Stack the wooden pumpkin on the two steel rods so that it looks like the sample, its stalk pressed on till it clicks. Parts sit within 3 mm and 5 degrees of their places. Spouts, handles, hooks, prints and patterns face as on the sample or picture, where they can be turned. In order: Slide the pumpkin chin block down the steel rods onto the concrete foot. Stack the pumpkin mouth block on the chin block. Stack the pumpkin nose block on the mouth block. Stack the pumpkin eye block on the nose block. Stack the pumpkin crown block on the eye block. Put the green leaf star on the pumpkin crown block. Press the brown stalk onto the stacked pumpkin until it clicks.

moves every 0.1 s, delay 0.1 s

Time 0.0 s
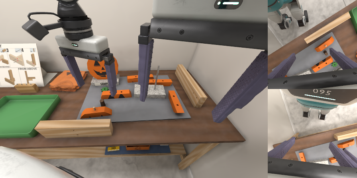C541 R522541283500600500407500538128e588487248 L468561320500600500407500538128e398492292 E521541

hold
B500500504
B500500514
B500500528
L499500500 B500500541
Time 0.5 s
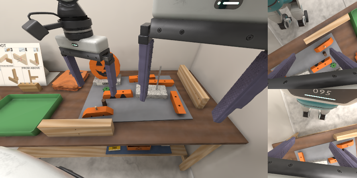C541 R522541283500600500407500538128e588487248 L468561320500600500407500538128e398492292 E521541

R499500500 B500500553
R499500500 L499500500 B500500562
B500500569
L499500499 B500500573
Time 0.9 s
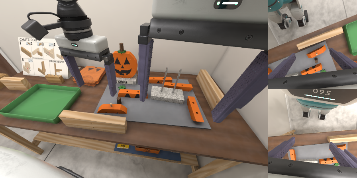C541 R522541283500600500407500538128e588487248 L468561320500600500407500538128e398492292 E521541

B500500574
B500500572
B500500568
B500500561
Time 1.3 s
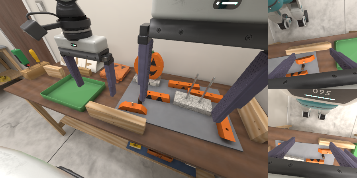C541 R522541283500600500407500538128e588487248 L468561320501600500407500538128e398492291 E521541

B500500551
B500500540
L501500501 B500500527
B500500513
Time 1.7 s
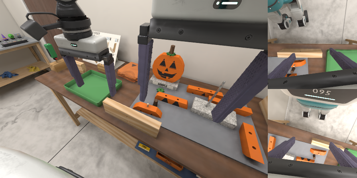C541 R522541283500600500407500538128e588487247 L468561320501600500407500538128e399492293 E521541

R501500500 L502500500 B506500506
B519500510
B535501520
L500502503 B546501527
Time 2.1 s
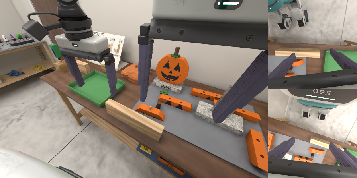C541 R522541283500600501407500538128e588487246 L469561320500600501407500538128e398492292 E521541

B550501528
L499500500 B545501525
B533501519
L500499499 B516500510
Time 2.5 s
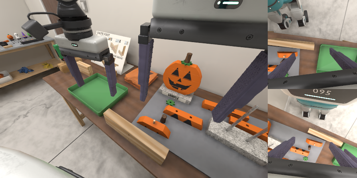C541 R522541282500600500408500538128e588487247 L468561320500600500407500538128e398492291 E521541

L500499498
hold
hold
hold
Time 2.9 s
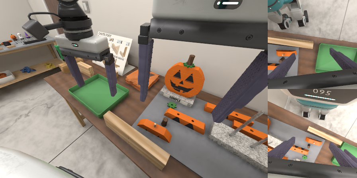C541 R522541283500600500407500538128e588487248 L468561320500600500407500538128e399492292 E521541

hold
hold
hold
E489500
E463500
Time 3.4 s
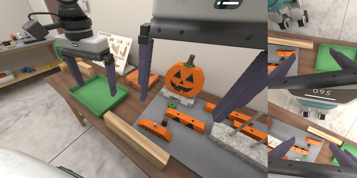C541 R522541283500600500407500537128e588487249 L468561319500600500407500537128e398492291 E521541

E429499
E397499
E376499
E369499
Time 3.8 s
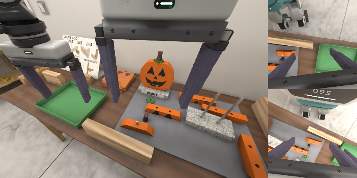C541 R500541287500600500400500500128e574487280 L436561301500600500400500500128e382492249 E499541

E378499
E401499
E436499
hold
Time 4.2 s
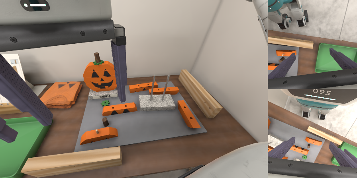C541 R474541281500600500410500456128e544487307 L411561266500600500410500456128e385492195 E473541

hold
hold
hold
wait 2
R508505505499501499460
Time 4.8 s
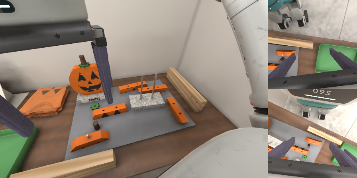C540 R472541280500600500412500452128e540487309 L409561262500600500412500452128e387492189 E470541

R517511512497501499460
R527518520496502498460
R534522526495503497500
R538524528494504496500e539522518
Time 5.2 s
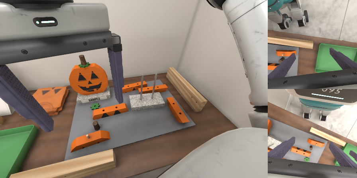C540 R481547286502600496411499454120e551494317 L409561262500600500412500452128e387492189 E470541

R540524527494504496460e542522514
R542523526494504496472e543524511
R543523525494504497500e543526508
R544522524495504497500e544526504
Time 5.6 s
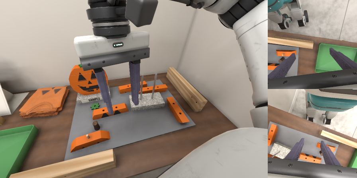C540 R499557298506599485408499460061e570505321 L409561262500600500412500452128e387492189 E470541

R545521523495505497500e543525499
R545520522495505497500e543524494
R546520521496505497500
R547518519496505498500
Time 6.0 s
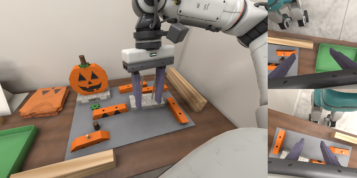C540 R518567307507597477406499467061e590516319 L409561261500600500412500452128e387492189 E470541

R548517519496505498500
R548518519496506498500
R547519519495506497500
R544522520494505497500
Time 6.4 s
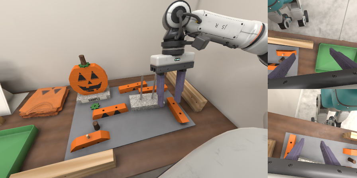C540 R539575315507595469403499475061e606527310 L409561262500600500412500452128e387492189 E470541

R540526522493504497500
R534531525491503497500
R528535528489502497500e495504505
R519537529488500496500
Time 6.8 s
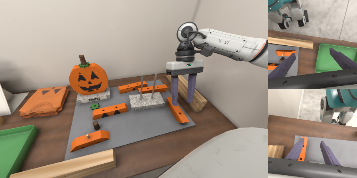C540 R556587324508590456402499481061e609532308 L409561262500600500412500452128e387492189 E470541

R511536527488500496500
R505529521491499497500
R501520515495499498500
R499510508498499499500
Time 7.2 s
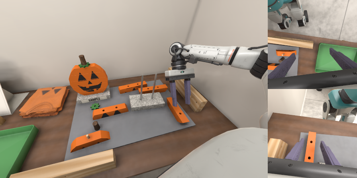C541 R562601334511580442402500481061e600534316 L409561261500600500412500452128e387492189 E470541

hold
R499500501
hold
R499501501
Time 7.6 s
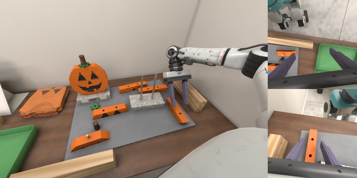C540 R561602335512580441402500480061e599535317 L409561262500600500412500452128e387492189 E470541

R499507501
R500514501
R500523501
R500528500
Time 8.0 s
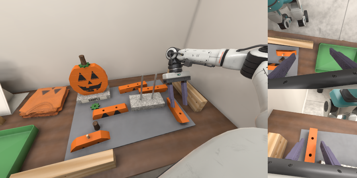C540 R561607336512580441402500480061e598536318 L409561262500600500412500452128e387492189 E470541

R500526500
R500520500500500500460
R499513500500500500460
R499507500501500500460
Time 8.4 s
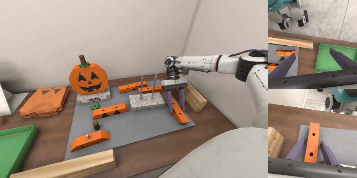C540 R561617336512579440402500480061e596540319 L409561262500600500412500452128e387492189 E470541

hold
hold
R500500500500500501461
hold
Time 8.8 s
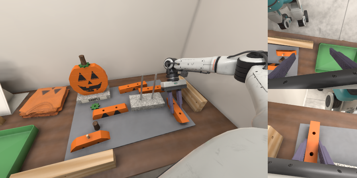C540 R561618336512580441402500480038e596540319 L409561262500600500412500452128e387492189 E470541

hold
hold
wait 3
R500488500500501500500
R498476500500503500500e503490498 Le500500499
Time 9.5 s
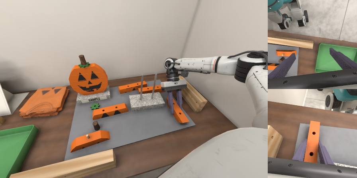C540 R561618336512580441402500480038e596540319 L409561262500600500412500452128e387492189 E470541

R493466500500508500500
R487462499499514499500
R484464499499517500500
R483468499499518500500
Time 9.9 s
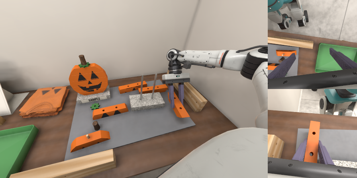C540 R557603336503580440400500496038e600535316 L409561262500600500412500452128e387492189 E470541

R483470500499519500500
R482471500499520500500
R482469501499520500500
R482468503500519500500
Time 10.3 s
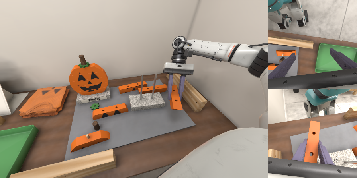C540 R550590336485580441403500525038e603532314 L409561262500600500412500452128e387492189 E470541

R482467505500519501500
R482465506500519501500e505491495
R482464508499519500500e502489497
R481464509499519500500
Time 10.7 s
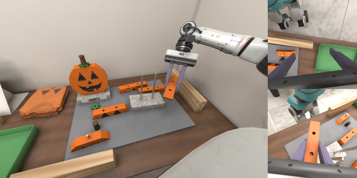C540 R542575338469580448414500551038e605529312 L409561262500600500412500452128e387492189 E470541

R481467511500519500500
R482472512500520500500
R482477513500520500500
R482483513500519500500
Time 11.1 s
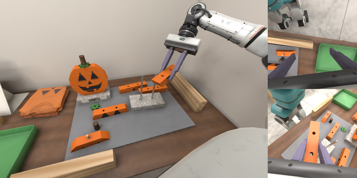C540 R534562343455580459433500574038e605527311 L409562262500600500412500452128e387492189 E470541

R482489513500519500500
R483494514501519500500
R483497515501519500500
R483497515500519500500
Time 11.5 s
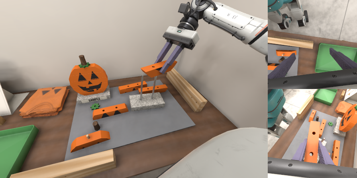C540 R526557349446580474457500590038e606526310 L409562262500600500412500452128e387492189 E470541

R484498514500519500500
R486500512500517500500
R491507508500512501500
R496513505500506501500
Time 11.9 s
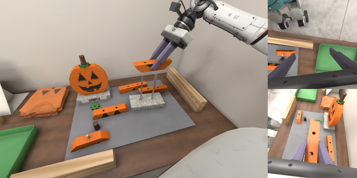C540 R520557355441580489482500598038e607527309 L409562262500600500412500452128e387492189 E470541

R499511502500502500500e503500497
hold
R499499500
hold
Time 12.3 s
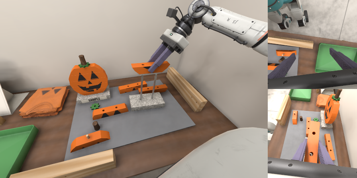C540 R519560356441580491485500599038e608526309 L409561262500600500412500452128e387492189 E470541

R500501500
R501506500
R501510500
R501511500
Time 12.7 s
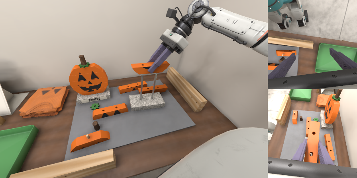C540 R519562356441580491485500599038e608527308 L409561262500600500412500452128e387492189 E470541

R500509500
R500507500
R500506500
R500504500
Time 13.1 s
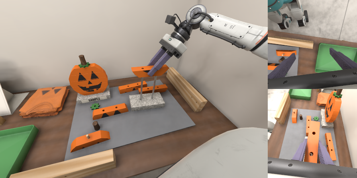C540 R519566356441580491485500599038e609528308 L409561262500600500412500452128e387492189 E470541

hold
hold
hold
R500510500
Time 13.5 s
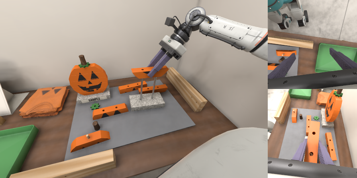C540 R519567356441580491485500599038e609528308 L409561262500600500412500452128e387492189 E470541

R500523500
R500535500
R500542500
R500545500
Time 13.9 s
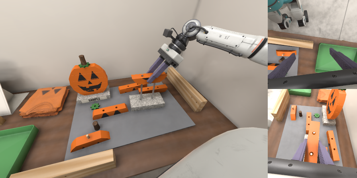C540 R519581356441580491485500599038e610532307 L409561262500600500412500452128e387492189 E470541

R500545500
R501545500
R501544500e498506502
R500538500e497504503
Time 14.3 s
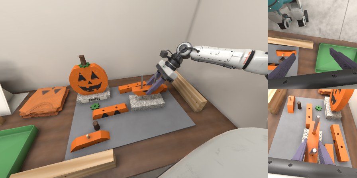C540 R519601356441580491485500599038e610536308 L409561262500600500412500452128e387492189 E470541

R500530500501500500520e497504503
R500518500e498503502
R500507500e499501501
R500502500e499500501
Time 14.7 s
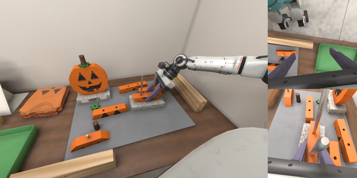C540 R519609356440580491485499599038e609537309 L409561262500600500412500452128e387492190 E470541

Re499498500
hold
hold
hold
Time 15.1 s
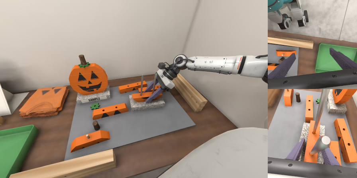C540 R519609356441580491485499599058e609536309 L409561262500600500412500452128e387492189 E470541

hold
R504492500
R508483501500500499500
R516474504500499497500
R524470506501498493503
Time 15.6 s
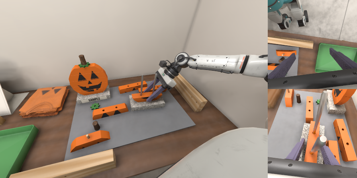C540 R522604356442581491485500599058e611535307 L409561262500600500412500452128e387492189 E470541

R530474507502497489500
R532482509503496486500
R530489518503497484500
R527492529503498484500
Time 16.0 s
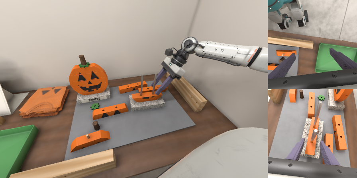C540 R535594360456590492480500598060e610532308 L409561262500600500412500452128e387492190 E470541

R520499538503500486500
R514506543502501489500
R513517540502500490500
R515525532503499491500
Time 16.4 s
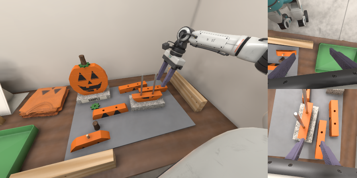C540 R543595376474596494480501598061e598529317 L409561262500600500412500452128e387492189 E470541

R512524522502499493500
R508517513502499496500
R504509506
hold
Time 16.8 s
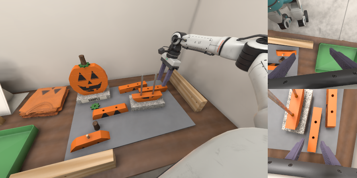C540 R548603384483598496479500598061e593530320 L409561261500600500412500452128e387492189 E470541

R500500501
hold
R500501500
R500507500e498499502
R500514500
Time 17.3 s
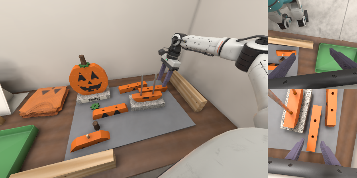C540 R548604385483598496479500598061e593531320 L409561262500600500412500452128e387492189 E470541

R500522500
R500528499
R500526500
R500521501500501500460
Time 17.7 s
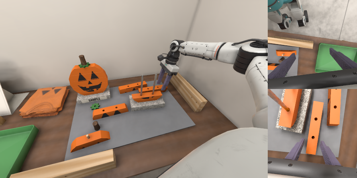C540 R548614385483598496479500598061e592534321 L409562262500600500412500452128e387492189 E470541

R500513500500501500460
R500506500500500500460
R500502500
R500501500500500500460
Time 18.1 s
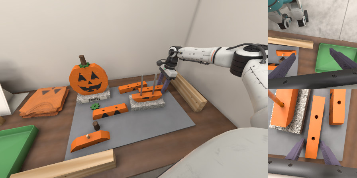C540 R548619385483598496479500598059e592535321 L409562262500600500412500452128e387492189 E470541

R500500500500500500463
hold
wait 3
R500489499
R501476497500502500500
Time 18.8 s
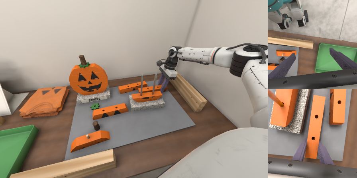C540 R548619385483598496479500598037e592535321 L409561262500600500412500452128e387492189 E470541

R502462492500507500500
R504453487500511500500
R507449482500515501500
R508450478499518501500e526487479
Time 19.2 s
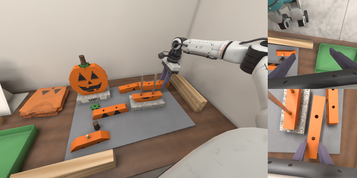C540 R550602381483598499491499600037e601530315 L409562262500600500412500452128e387492189 E470541

R508452477499519501500
R507454478499519501500
R506458481499519501500
R504461483499519501500
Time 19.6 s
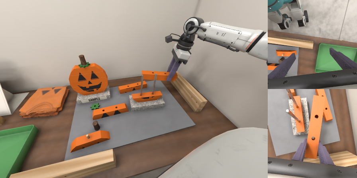C540 R553583372482598504517499599037e608527309 L409561262500600500412500452128e387492189 E470541

R502466486499520501500
R499471488499520500500
R497476491500519500500
R495480494500519500500
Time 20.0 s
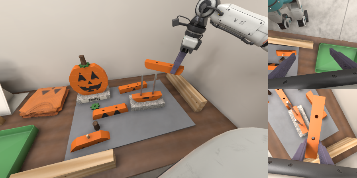C540 R553567365483598509548500588037e611525305 L409561262500600500412500452128e387492189 E470541

R492485497500519501500
R490490500500519500500
R489493502500519500500
R488494502500519500500e492488504
